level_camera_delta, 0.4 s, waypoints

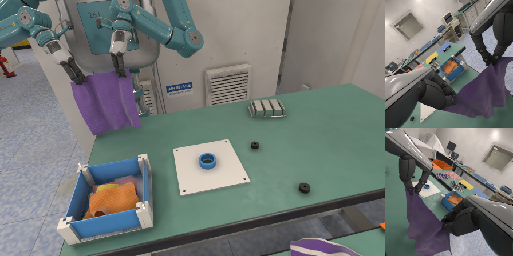R -404 254 696, 23 97 13, 48 0 -88, 0, tips 14 43 124, 23 50 125, 3 49 126. L -271 255 724, -11 99 -1, -13 0 99, 0, tips 14 -38 125, 23 -47 124, 5 -47 125. Base. Camera 503, -5 57 82, 100 8 0

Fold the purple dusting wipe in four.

R503518479498501501500t503518493i496487494m501493496 L503518480499499499500t503479492i497511495m500506497
